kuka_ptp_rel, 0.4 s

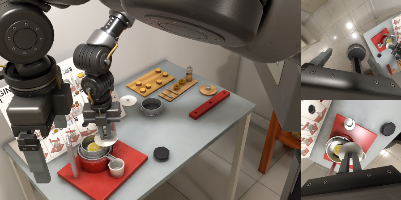R joints 78 12 -112 73 -63 -4 60, 548 -139 143, 0 0 -100, -100 -3 0, 11. L joints 131 29 -128 95 -72 34 150, 547 283 518, 0 0 -100, 0 -100 0, 110. Torso joints 937. Base. Camera 375 672 909, 2 -79 -61, -100 -1 -2

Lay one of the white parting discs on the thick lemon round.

R: PTP_REL {A1 -1.14, A2 -3.83, A3 -1.68, A4 -12.62, A5 1.69, A6 5.16, A7 -8.07}
R: GRIP(6.9)
L: PTP_REL {A1 0.03, A2 -0.09, A3 0.09, A4 0.09, A5 -0.02, A6 -0.01, A7 0.17}
